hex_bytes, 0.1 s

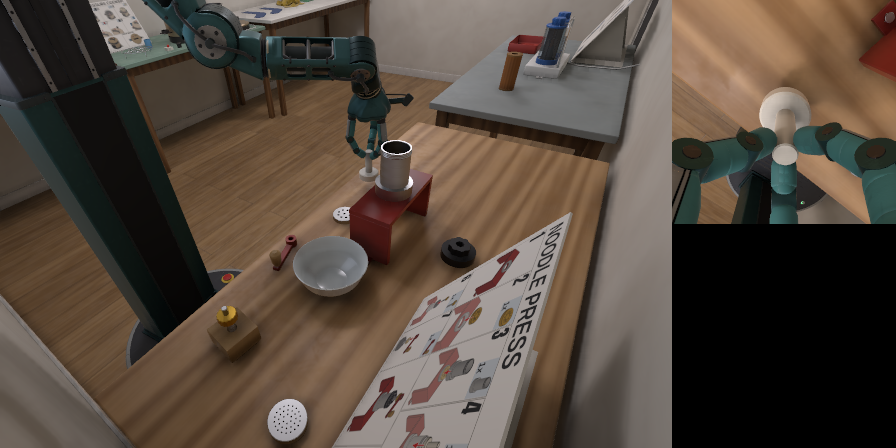R 61 417 784, 0 100 1, -36 0 -93, 13, tips 0 -15 152, 14 8 152, -12 7 152. Base. Camera 526, -3 64 77, 100 5 0

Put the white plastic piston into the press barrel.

84785C6F680280384DFF380080D7FA7F37F67F8800800800800800800
